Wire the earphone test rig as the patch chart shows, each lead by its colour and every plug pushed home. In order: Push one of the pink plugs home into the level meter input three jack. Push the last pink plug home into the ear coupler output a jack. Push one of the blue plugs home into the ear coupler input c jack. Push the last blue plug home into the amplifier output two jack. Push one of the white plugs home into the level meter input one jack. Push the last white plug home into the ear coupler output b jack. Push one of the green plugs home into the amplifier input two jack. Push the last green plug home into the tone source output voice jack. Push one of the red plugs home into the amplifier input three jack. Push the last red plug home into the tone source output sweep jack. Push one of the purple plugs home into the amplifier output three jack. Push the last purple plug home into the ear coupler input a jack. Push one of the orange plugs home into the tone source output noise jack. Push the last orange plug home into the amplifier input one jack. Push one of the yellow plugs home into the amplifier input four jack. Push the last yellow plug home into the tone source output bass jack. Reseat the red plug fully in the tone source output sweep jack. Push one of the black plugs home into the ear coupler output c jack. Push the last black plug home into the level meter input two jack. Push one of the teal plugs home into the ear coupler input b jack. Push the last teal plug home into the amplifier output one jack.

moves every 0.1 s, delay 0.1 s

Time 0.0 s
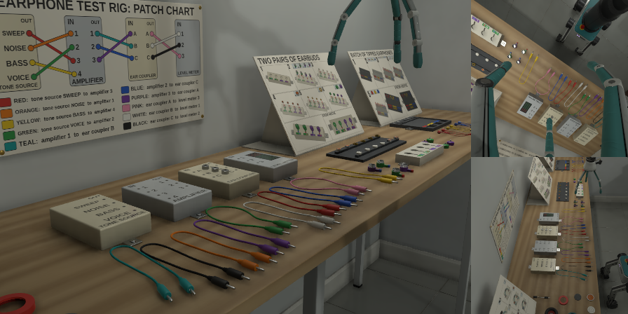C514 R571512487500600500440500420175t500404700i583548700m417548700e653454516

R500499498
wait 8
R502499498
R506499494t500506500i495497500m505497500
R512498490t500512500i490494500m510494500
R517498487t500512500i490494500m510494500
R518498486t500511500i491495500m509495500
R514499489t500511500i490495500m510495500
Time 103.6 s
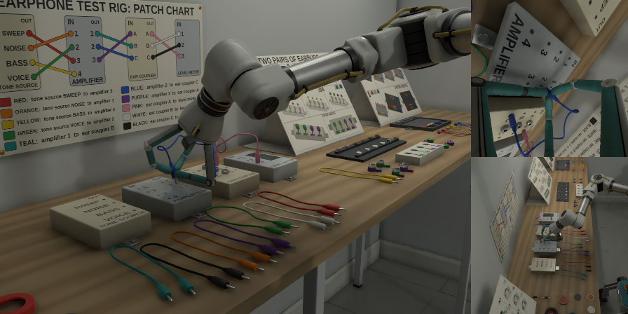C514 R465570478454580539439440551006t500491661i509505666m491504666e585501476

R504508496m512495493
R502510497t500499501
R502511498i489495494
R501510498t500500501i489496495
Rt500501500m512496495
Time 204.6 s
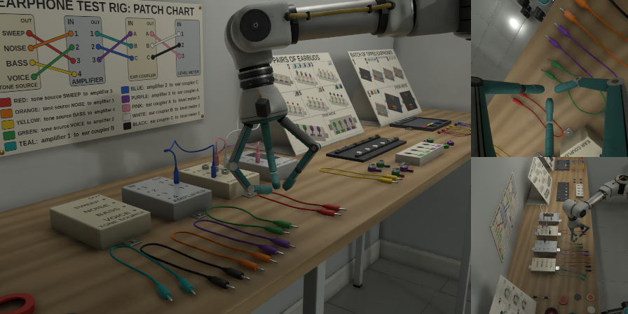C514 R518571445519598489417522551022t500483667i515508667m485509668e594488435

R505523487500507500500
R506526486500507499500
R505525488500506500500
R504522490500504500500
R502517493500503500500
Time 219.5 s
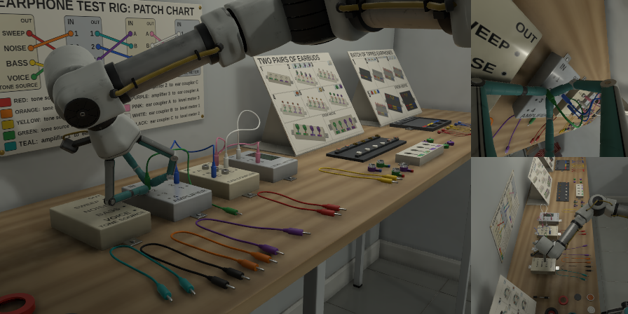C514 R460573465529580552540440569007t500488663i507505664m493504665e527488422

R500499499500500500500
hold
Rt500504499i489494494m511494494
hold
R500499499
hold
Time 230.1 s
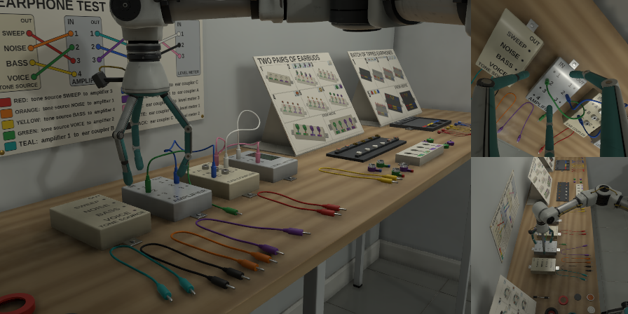C514 R458560462500600500550500587099t500444700i548528700m452528699e546484431

R500491498
R500491498
R501491498
R501491498
R501491498
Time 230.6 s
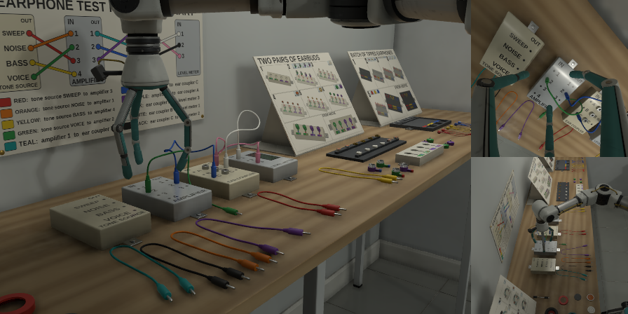C514 R458558462500600500550500587099t500444700i548528700m452528699e546483431

R500491498
R500491498
R500491498
R500491499
R501491499
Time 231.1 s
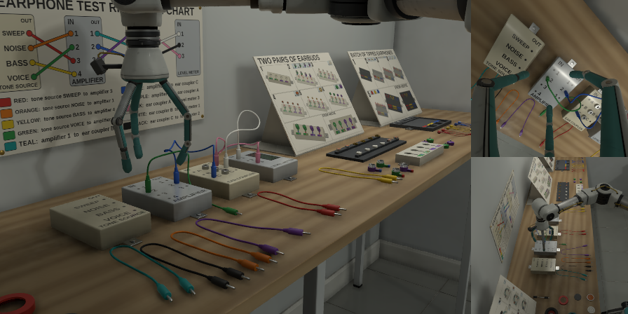C514 R458554462500600500550500587099t500444700i548528700m452528699e546482431

R500491499
R501491498
R500492498
R500492498
R500492498
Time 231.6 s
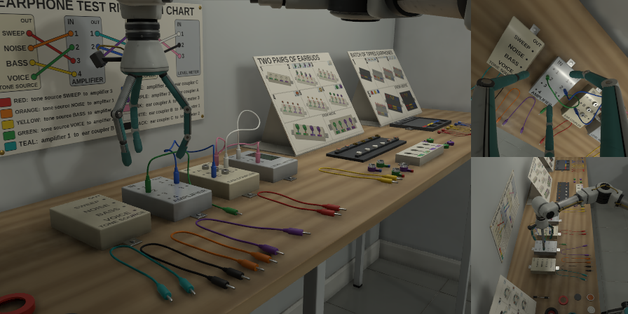C514 R458552462500600500550500587099t500444700i548528700m452528699e546481431

R501491499
R501491499
R501491499
R500492498
R500493498
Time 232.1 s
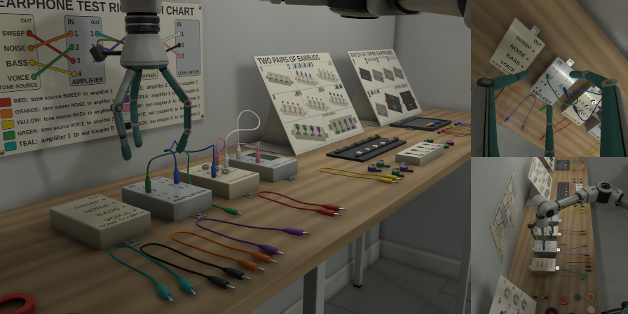C514 R458549462500600500550500587099t500444700i548528700m452528699e546480430

hold
hold
hold
hold
R500494498t500505500i495497500m505497500
R500487498t500511500i490495500m510494500
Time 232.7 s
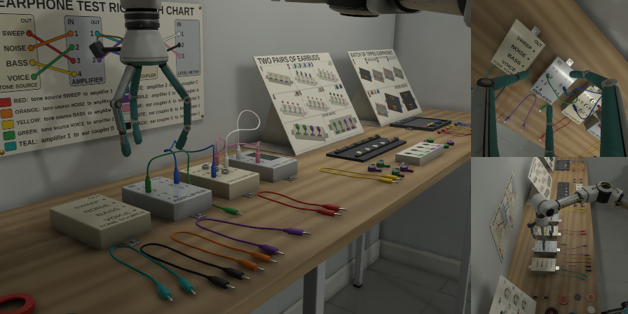C514 R458548462500600500550500587096t500445700i547527700m453527700e546479430

R500476498t500512500i490494500m510494500e497488496
R501467499500499500500t500512490i490494488m510494489
R504463499499497500500t500512477i490494477m510494477
R507466498499493500500t500512471i490494471m510494471
R511479498498488499500t500511479i491495480m509495480
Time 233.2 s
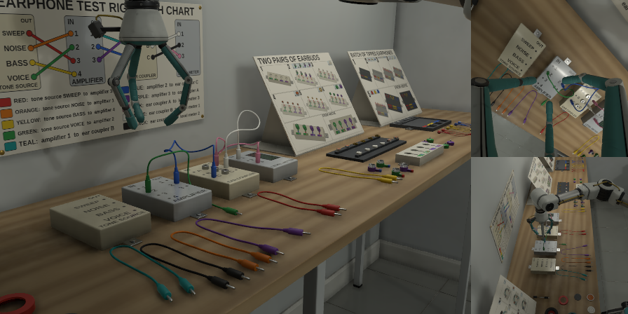C514 R459537462500600499548501588051t500467677i528516677m472516677e546474429

R515493499497483499500t500511491i491495491m509495491
R519507499496479499500t500510498i492495498m508495498
R522517500496477499500t500505500i495497500m505497500
R523521499496475499500t500504500i496498500m504498500
R524522499496475499500t500505497i495497497m506497497
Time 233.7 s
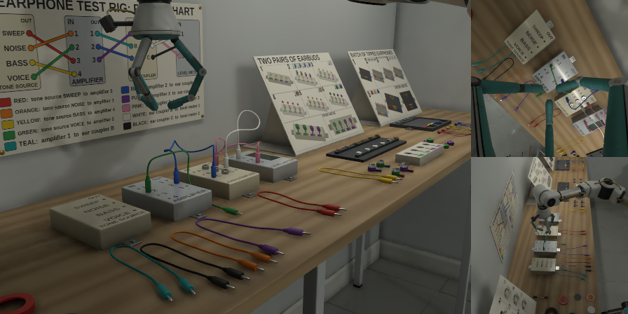C514 R466539462502600495522504597026t500480668i517510668m483510668e551476431

R523523498496474499500t500502500i498499500m502499500e516511506
R524523499496474499500
R523523499495474499500
R524523499495474499500
R523524499495474499500
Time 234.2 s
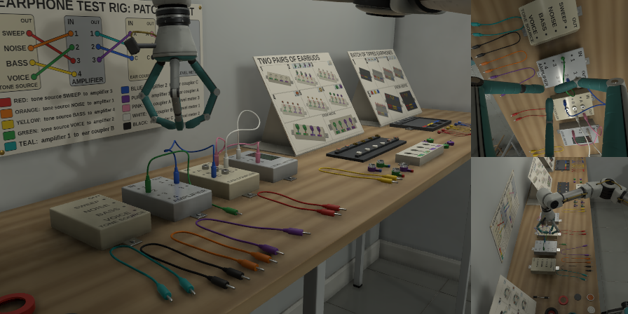C514 R475548462505599490487510599022t500482668i515508667m485509668e558480434

R523524499496474499500
R523523499496474499500
R523524498496474499500
R523523499496474499500
R523523498496475499500
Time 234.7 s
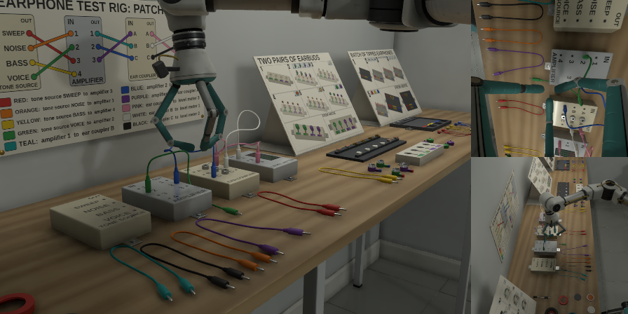C514 R485558462510599488454516587022t500482668i515508667m485509668e563486436

R523523498496475499500
R523523498495475499500e508510502
R521521498496476499500
R518518499496479499500
R514514498498484499500
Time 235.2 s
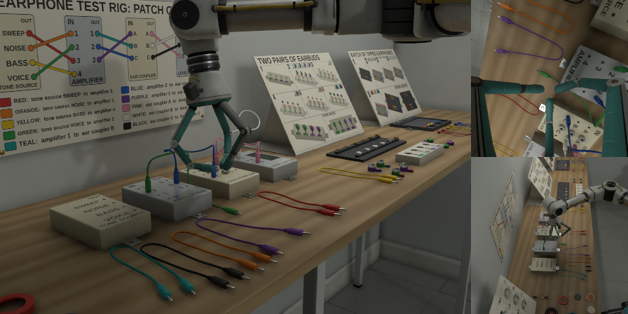C514 R493566462515598486430521569022t500482668i515508667m485509668e567489436

R510510499498488499500
R506505498
hold
hold
R501499499
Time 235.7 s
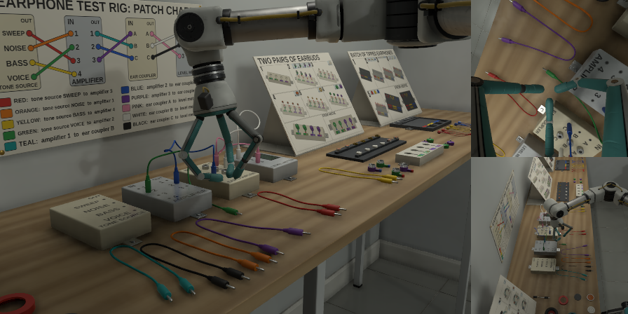C514 R496570462518597486422523558022t500482668i515508667m485509668e569491437

hold
hold
R501500497501498501500t500499500i502501500m498501500
R501502496501495502500
R502505493502491505500i501501500
R503508492503487507500
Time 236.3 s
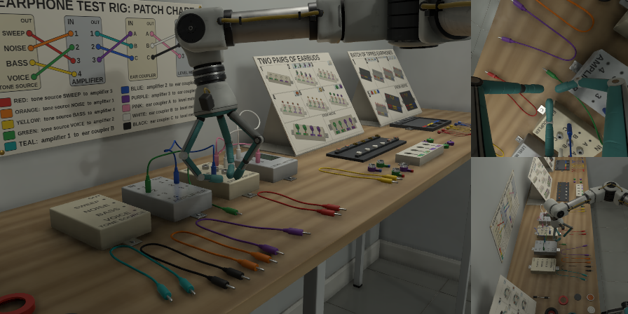C514 R497571462518598487421522557024t500481668i516509667m484509668e570491437

R503511490504483508500
R504513489504481509500
R504515488504480510500
R504515488504480510500
R504514489504482509500
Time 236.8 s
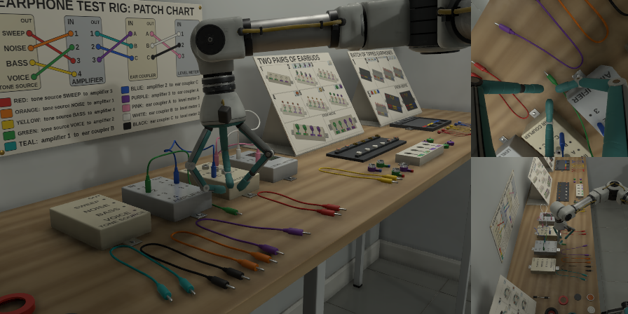C514 R497575459509599495409511539025t500481668i516510667m483510668e579493437

R503514490504484508500e521505499
R502514493503489505500
R502513495502493503500
R501512497
R501511498500499501500
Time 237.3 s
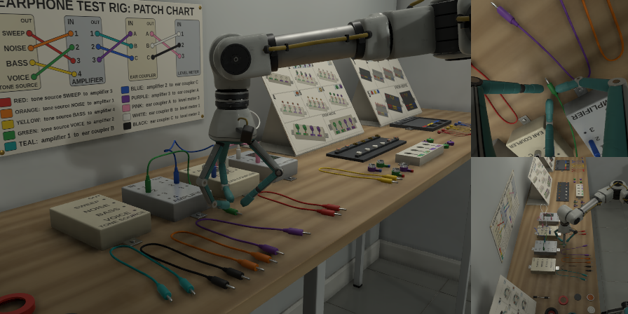C514 R498582456501600500402500521025t500481668i516510667m483510668e587495437

R500509498
R500507498
hold
hold
R500501499t500499501
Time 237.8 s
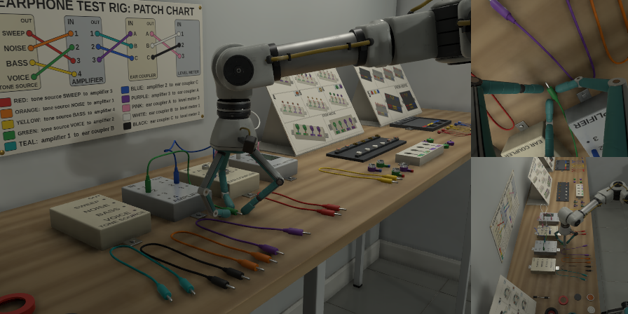C514 R498585456500600500402500520025t500482667i516510667m483510668e587497437

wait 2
Rt500504501i496497500m505498500
hold
Rt500504501i496497500m504497500
Rt500504501i496498500m504497500
Rt500504501i499500500m504497500
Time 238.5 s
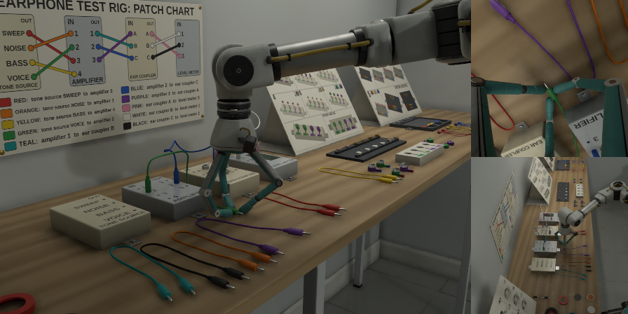C514 R498585456500600500402500520015t500486667i513507668m488507668e587497437

Rt500499500m501500499
Rt500501499i496497497m502500498
Rt500502498i494496496m503499497
Ri494496497
Ri495497498
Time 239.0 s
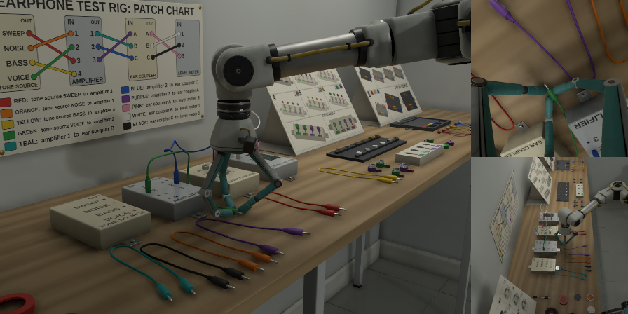C514 R498585456500600500402500520012t500488666i512507667m490505666e587497437

Rt500502500
hold
hold
R502500498i496496498m503500499
R505500498
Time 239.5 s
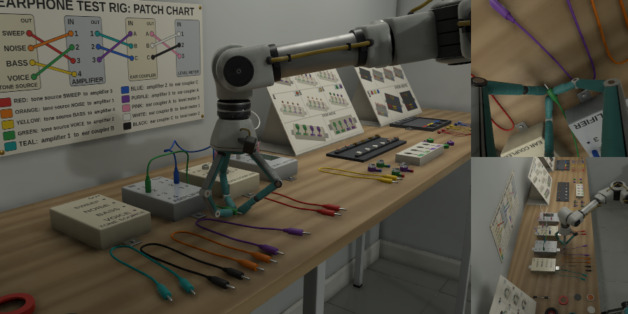C514 R498585456500600500402500520011t500488666i511507667m490505666e587497437

R511499497
R516499496
R520499495
R521499495
R522499495500499500500m503501500
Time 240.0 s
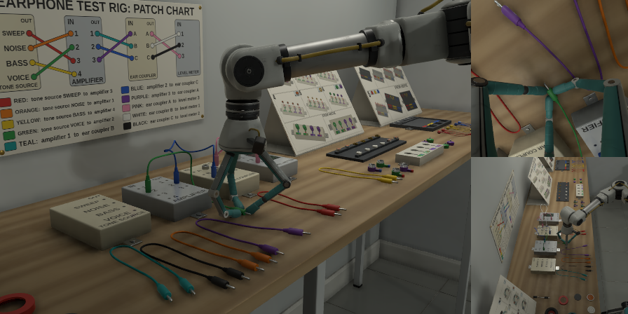C514 R502585455500600500402500520011t500488666i512507667m490505666e591497436

R522499495
R522499494
R520499495
R516499495
R512499496
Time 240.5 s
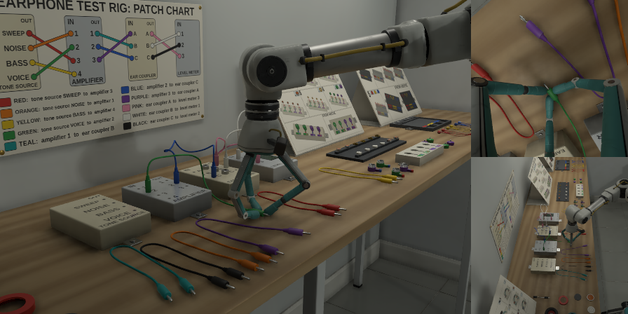C514 R511585454499600500402499519011t500488666i512507667m490506667e599497435

R507499497
hold
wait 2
Ri496497498m502500499
Rt500501500i499499500m501500500
R501498499t500499500i501500500m499500500
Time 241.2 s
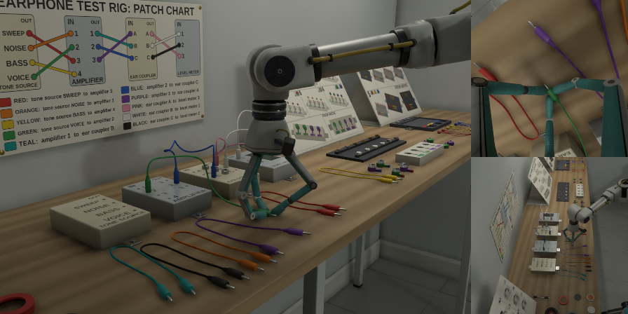C514 R513585453500600500402500519011t500488666i512507667m490506667e602497434

Rt500498500i501501500m499501500
Rt500498500i502501500m498501500
Rt500497500i502501500m498502500
Rt500496500i503502500m496502500
Ri502501500m496503500
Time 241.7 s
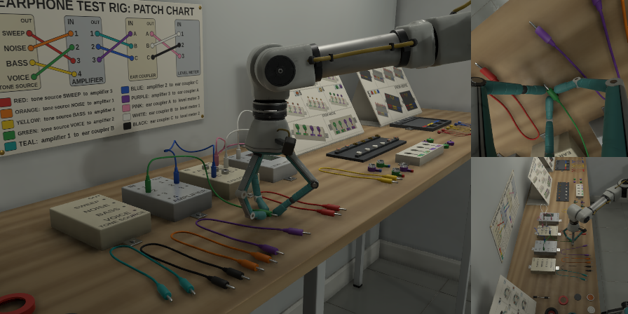C514 R513585454500600500402500519017t500486666i514508667m488507667e603497434

Rt500498501
Rt500499501m498501500
Rt500499501
hold
Rt500499501
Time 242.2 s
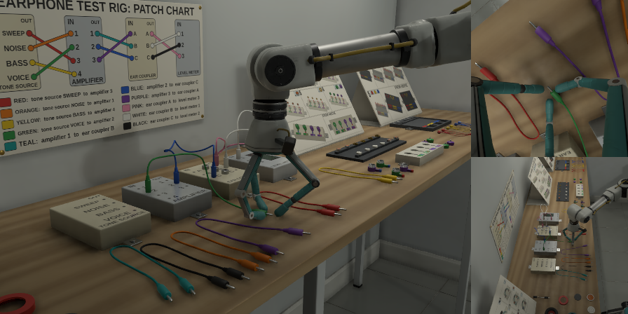C514 R513585454500600500402500519024t500482667i516509667m484509667e602497434

R500497498
R500495498t500498501
R500490498
R500484499
R499480500500503499500t500501499e496492501
R498479502499508497500
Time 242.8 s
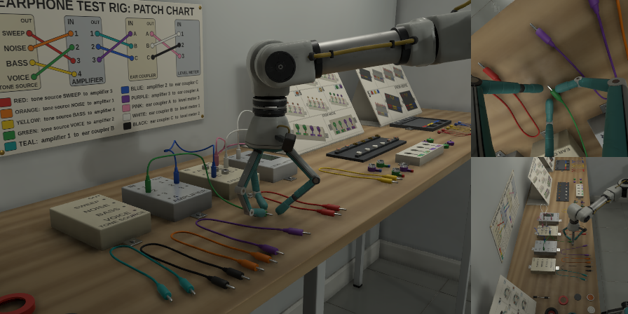C514 R513582453500600500402500519025t500480668i516509667m484509667e603496434

R497480505497514494500t500501500
R497483507496519492500
R497484509496522491500
R497484510496523491500
R497484510496524490500
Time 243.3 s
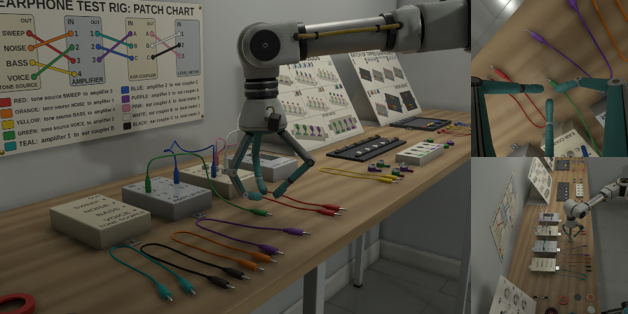C514 R513576455506600496407507536024t500481668i516509667m484509667e597493435

R497484509496523490500
R497486508496520492500
R498489506497516494500
R499492503498510496500
hold
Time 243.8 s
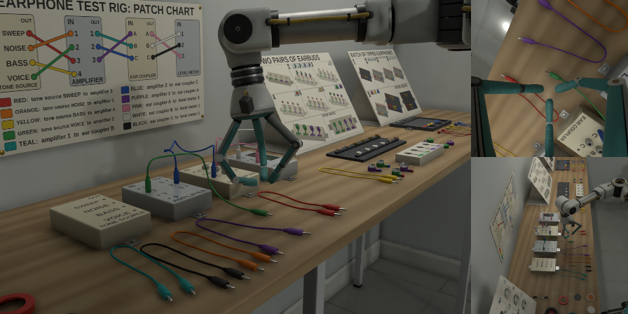C514 R512571459515598487423520561024t500481668i516509667m484509667e588492436

hold
hold
hold
R499499499500499500500
R497499500500498500500t500501500i499500500m501500500
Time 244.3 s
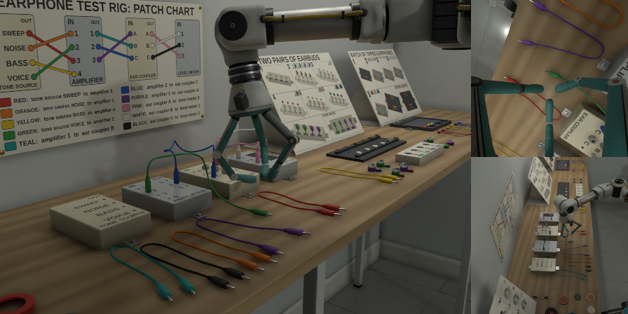C514 R512570459517597485426522564024t500481668i516509667m484509667e586491437

R496499500501496500500
R495499500501495500500
R494499500501495500500
R495499500500496500500
R496499500
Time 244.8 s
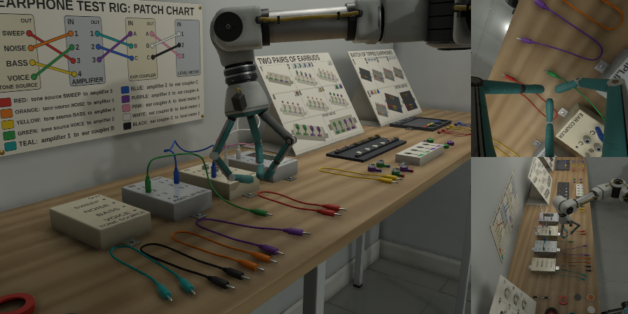C514 R510570460518598487423522560023t500482668i515509667m485509667e584491437

hold
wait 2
R500501496500499500500
R501505494500498500500
R501511490500497500500e500502500
R502517487500495500500
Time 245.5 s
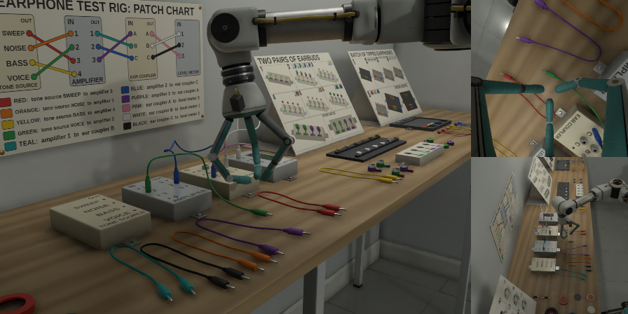C514 R510571459518597487421522558023t500482668i515509667m485509667e583492437

R502521485500494500500
R502524484500494500500
R502524485500495500500
R502522489
R501518492501498500500
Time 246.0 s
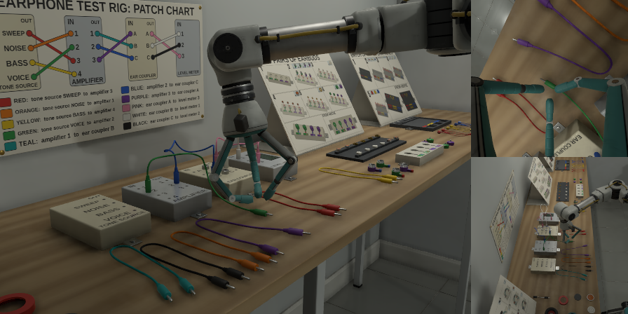C514 R510579455519597488418523552023t500482668i515509667m485509667e584494437

R500513496
R500508497
R500505498
hold
hold
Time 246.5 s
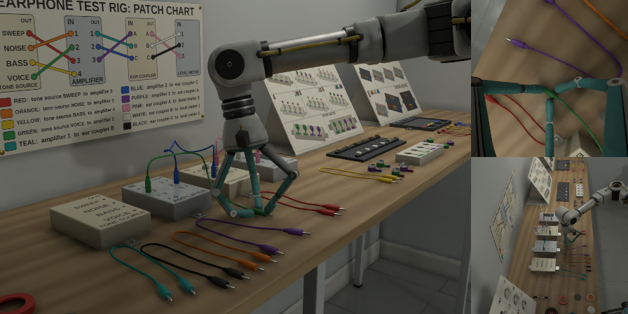C514 R511584453519598489417522551023t500482667i515509667m485509667e584496437

hold
Rt500499501i497498501m503498501
Ri496498501m504497501
Ri496498500m504497500
Ri496498500m504498500
